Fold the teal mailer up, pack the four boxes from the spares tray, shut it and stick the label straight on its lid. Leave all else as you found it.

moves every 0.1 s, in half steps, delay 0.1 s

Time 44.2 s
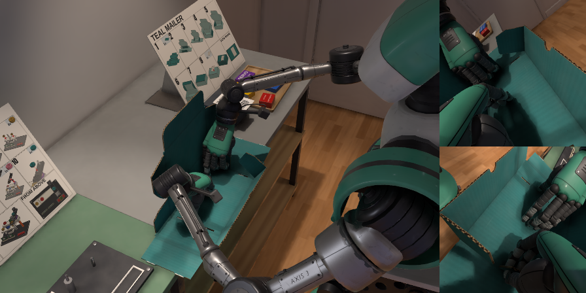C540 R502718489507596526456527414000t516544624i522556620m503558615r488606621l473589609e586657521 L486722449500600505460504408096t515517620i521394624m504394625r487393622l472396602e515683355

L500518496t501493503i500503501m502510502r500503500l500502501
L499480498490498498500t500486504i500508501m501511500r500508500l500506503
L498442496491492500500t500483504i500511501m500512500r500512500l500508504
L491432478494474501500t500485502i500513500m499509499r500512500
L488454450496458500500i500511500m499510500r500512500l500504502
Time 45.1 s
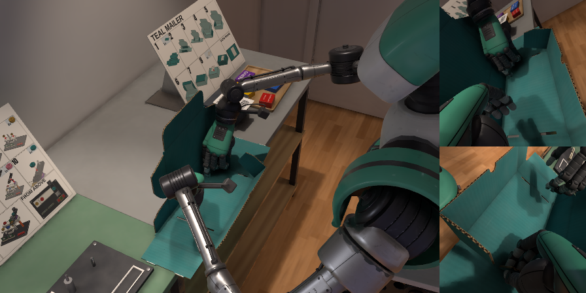C540 R502718489507596526456527414000t516544624i522556620m503558615r488606621l473589609e586657521 L483707434501600502500502400062t515495624i521418625m504418625r488418622l473413609e517681339

L459500442505454475500t500484499i500507499m500504499l500503500
L453504443506454472500t499500500i500502500m500502500l500501500
L453506443506456472500t500497500l500502500
L450508445508458471500
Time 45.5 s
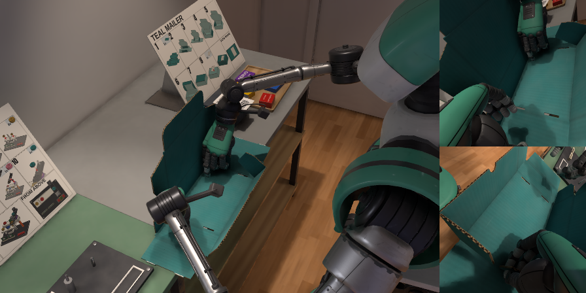C540 R502718489507596526456527414000t516544624i522556620m503558615r488606621l473589609e586657521 L476707421516598509533503406049t515486624i521422625m504421625r488420622l473417609e521679329

L434514455514462475500
L416524466519468479500
L403534477524472486500
L402536483524476490500
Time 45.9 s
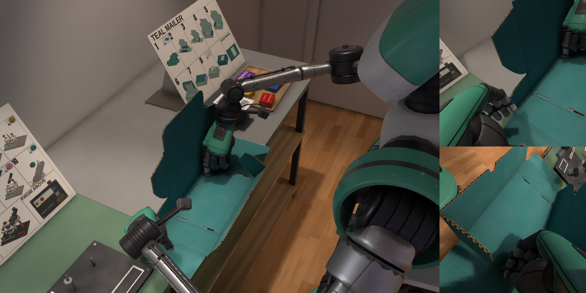C540 R502718489507596526456527414000t516544624i522556620m503558615r488606621l473589609e586657521 L463709413528592526556506418050t515486624i521421625m504420625r488420622l473418609e524679325

L433524491515486495500
L470510499506494499500
hold
hold
